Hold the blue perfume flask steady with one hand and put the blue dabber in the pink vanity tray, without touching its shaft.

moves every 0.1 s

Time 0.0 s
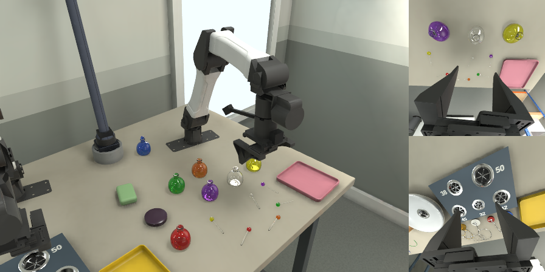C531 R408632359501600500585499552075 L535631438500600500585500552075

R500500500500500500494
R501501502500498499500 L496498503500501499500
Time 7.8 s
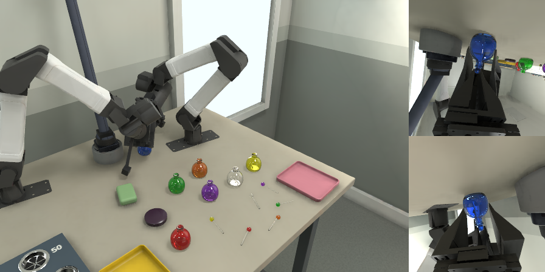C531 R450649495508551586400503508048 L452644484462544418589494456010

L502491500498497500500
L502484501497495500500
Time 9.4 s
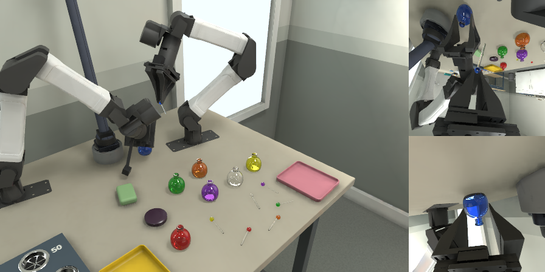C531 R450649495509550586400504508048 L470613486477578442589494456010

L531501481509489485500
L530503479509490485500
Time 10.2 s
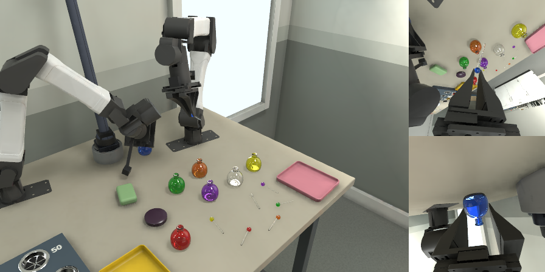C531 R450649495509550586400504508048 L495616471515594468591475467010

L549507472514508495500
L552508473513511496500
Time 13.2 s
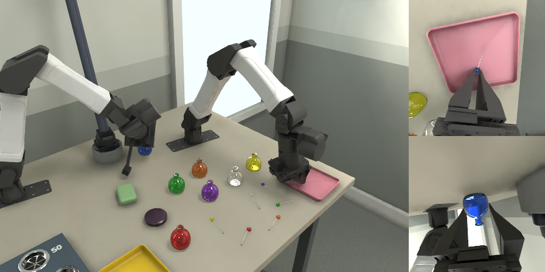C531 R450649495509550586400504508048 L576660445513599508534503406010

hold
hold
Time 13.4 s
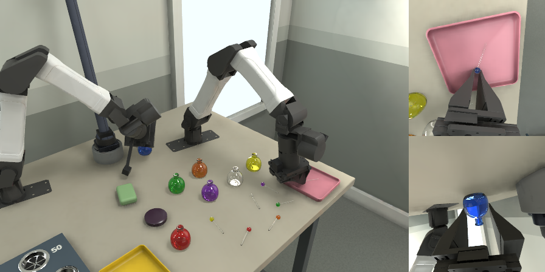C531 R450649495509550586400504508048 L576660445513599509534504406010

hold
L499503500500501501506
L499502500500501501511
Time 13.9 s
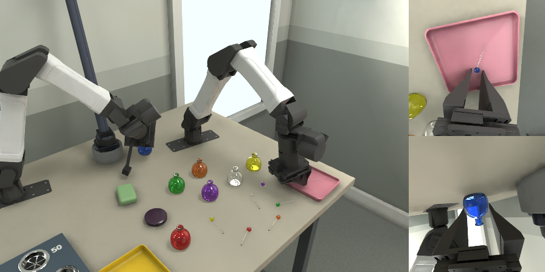C531 R450649495509550586400504508048 L576660445514599508534503406021

L498497500499500499500
R499502499499500501513 L497491501497500498514
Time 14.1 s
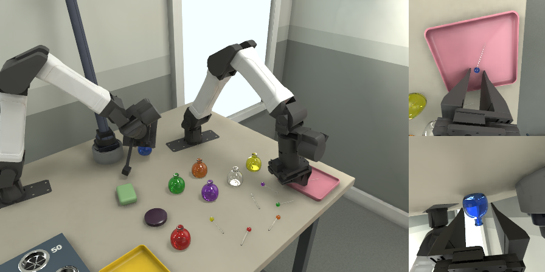C531 R450649495508551586400503508058 L576660445514599508533503406025

L496479502492500495500
R500500499 L494469503487499493518
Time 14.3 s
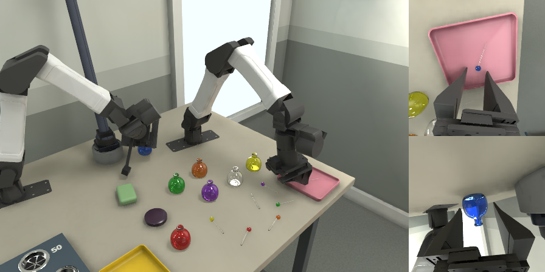C531 R450649495508551586400503508067 L575657445517598505533499406039

R501496495499499500500 L492464505484499492500
R501489488498498500500 L490465507484500494517
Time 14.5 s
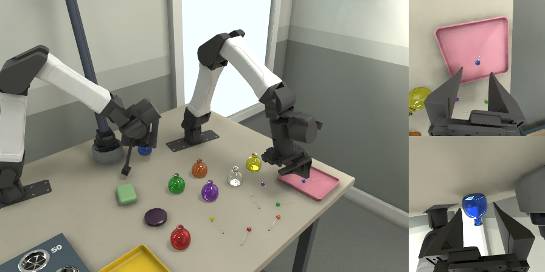C531 R450649494508551586400503508067 L574650446522597495534488407057

R501477479497496499500 L491471508486500496500
R502466471496494499508 L493479507489500497500
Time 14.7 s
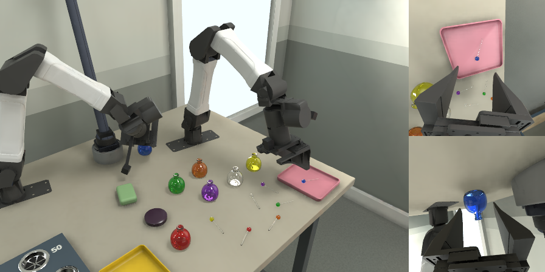C531 R450647492507552585400503506067 L572645447525596488533480408074

R504461467495494499500 L496488504493500498500
R505462468495494500500
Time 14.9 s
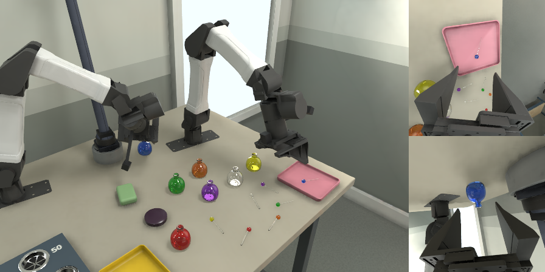C531 R451638485504555583400505501075 L571642449527594481533473410074

R503468473495495500500
R501476479496497500500
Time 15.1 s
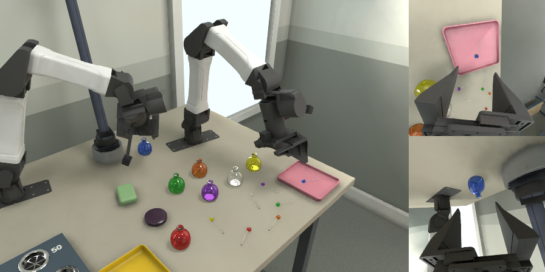C531 R452633480501557582400505498075 L571641449527594481533472410074

R500487487
R500495494499499500500
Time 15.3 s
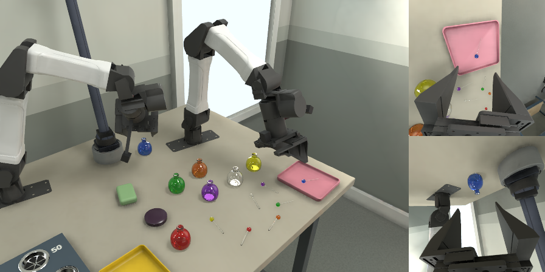C531 R452629476500559581400505497075 L571641449527594481533472410074

hold
hold
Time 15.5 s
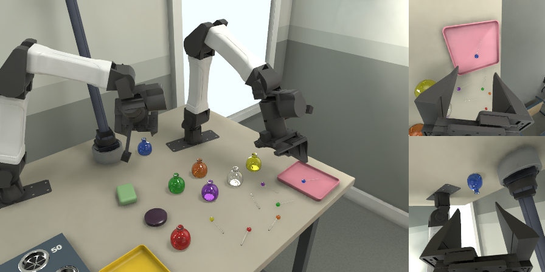C531 R452628476500559581400505496075 L571641449527594481533472410074

hold
hold
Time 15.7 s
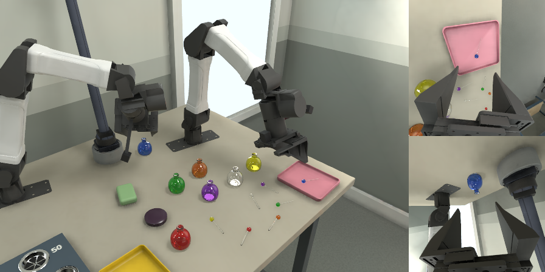C531 R452628476500559581400505496075 L571641449527594481533472410074

hold
hold
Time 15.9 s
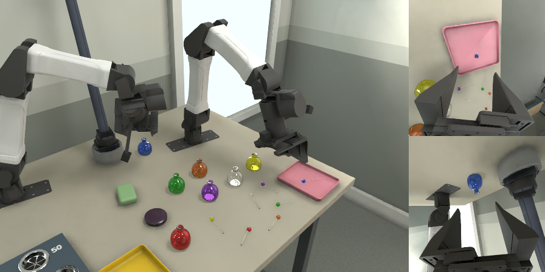C531 R452628476500559581400505496075 L571641449527594481533472410074

hold
hold
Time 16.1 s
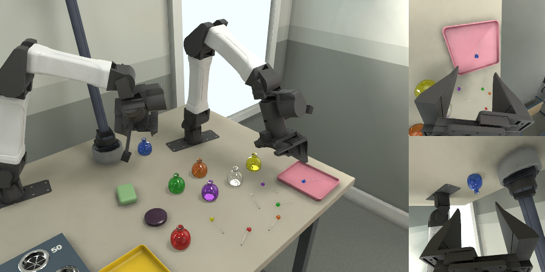C531 R452628476500559581400505496075 L571641449527594481533472410074

hold
hold
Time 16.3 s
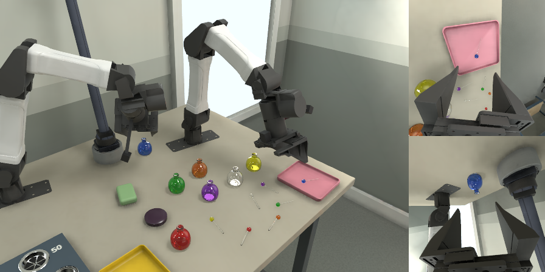C531 R452628476500559581400505496075 L571641449527594481533472410074

done
